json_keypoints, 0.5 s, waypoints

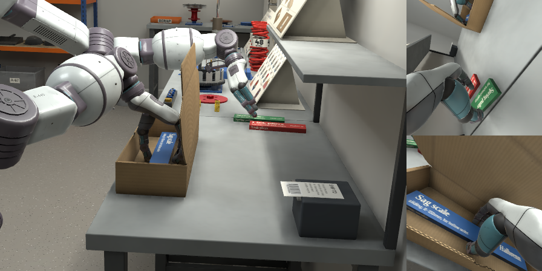R 659 -2 763, 0 -1 -100, 100 -2 0, 54, tips 21 22 153, 30 98 155, 6 96 154. L 911 452 782, 57 -4 -82, 7 100 0, 40, tips 22 -16 153, 22 -99 155, 8 -54 93. Base. Camera 814 -1326 1221, -4 96 -29, 100 5 4
{"right": {"points": [658.9, -1.1, 883.4, 621.7, -1.1, 763.4, 695.8, -2.4, 763.4], "thumb": [21.5, 22.2, 153.3], "index": [29.6, 97.6, 154.6], "middle": [5.9, 95.7, 154.4]}, "left": {"points": [842.5, 456.9, 880.6, 912.9, 482.5, 782.1, 908.9, 422.3, 782.1], "thumb": [21.6, -16.0, 153.2], "index": [21.6, -99.3, 154.5], "middle": [8.3, -54.3, 93.0]}, "base": [0.0, 0.0, 0.000]}

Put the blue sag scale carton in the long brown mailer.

{"right": {"points": [653.4, -0.6, 948.9, 614.1, -0.7, 829.0, 692.5, -2.0, 828.9], "thumb": [21.7, 18.2, 153.4], "index": [29.6, 96.4, 154.4], "middle": [6.0, 97.3, 154.8]}, "left": {"points": [842.7, 456.9, 880.4, 913.1, 482.5, 781.9, 909.0, 422.2, 781.8], "thumb": [21.4, -15.6, 153.2], "index": [21.6, -98.8, 154.6], "middle": [8.3, -53.7, 92.7]}, "base": [0.1, 0.0, 0.000]}
